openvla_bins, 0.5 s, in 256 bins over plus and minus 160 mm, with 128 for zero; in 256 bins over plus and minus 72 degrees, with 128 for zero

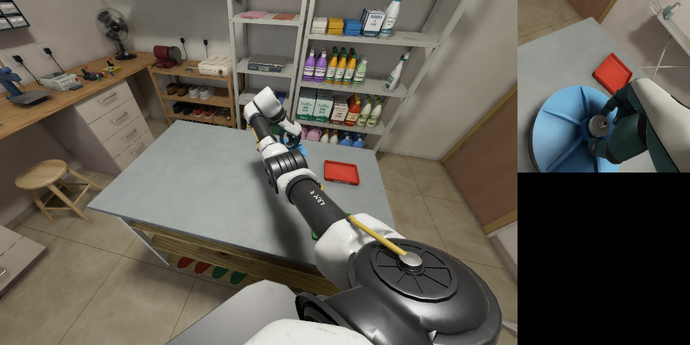R 132 -124 796, -1 69 72, 100 5 -3, 22, tips 15 21 125, 15 73 126, 6 44 74, -10 40 66, -22 39 59. Base. Head -33 45. Camera 1460, 1 -69 -73

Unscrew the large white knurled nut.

128 127 128 128 99 97 0 129 137 128 129 119 128 128 128 128 128 128 128 128 128 128 128 128 128 128 128
